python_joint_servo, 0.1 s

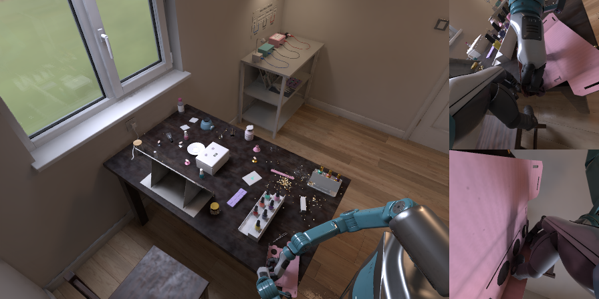R joints 31 20 -53 93 39 -36 -70, 495 6 752, 69 12 -71, -17 99 0, 22, tips 17 22 106, 16 74 108, 6 43 74. L joints 37 20 -41 91 46 -68 -23, 485 71 764, -3 4 -100, -48 87 5, 21, tips 17 -21 106, 17 -71 107, 6 -44 74. Torso joints 285. Base. Camera 454 541 2058, 31 -64 -71, -90 -44 0
right.servo_j([0.535, 0.348, -0.924, 1.616, 0.684, -0.629, -1.225])
right.gripper.move(0.022)
right.move_thumb(0.017, 0.022, 0.106)
right.move_index(0.016, 0.074, 0.108)
right.move_middle(0.006, 0.043, 0.074)
left.servo_j([0.640, 0.347, -0.718, 1.585, 0.807, -1.194, -0.405])
left.gripper.move(0.021)
left.move_thumb(0.017, -0.021, 0.106)
left.move_index(0.017, -0.071, 0.107)
left.move_middle(0.006, -0.044, 0.074)
torso.move(0.285)
base.move(0.000, 0.000, 0.000)

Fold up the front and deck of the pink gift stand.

right.servo_j([0.530, 0.342, -0.925, 1.594, 0.679, -0.624, -1.223])
right.gripper.move(0.026)
right.move_thumb(0.024, 0.020, 0.108)
right.move_index(0.015, 0.079, 0.111)
left.servo_j([0.623, 0.322, -0.700, 1.558, 0.712, -1.161, -0.295])
left.gripper.move(0.020)
left.move_thumb(0.016, -0.021, 0.106)
left.move_index(0.017, -0.069, 0.106)
left.move_middle(0.006, -0.043, 0.075)
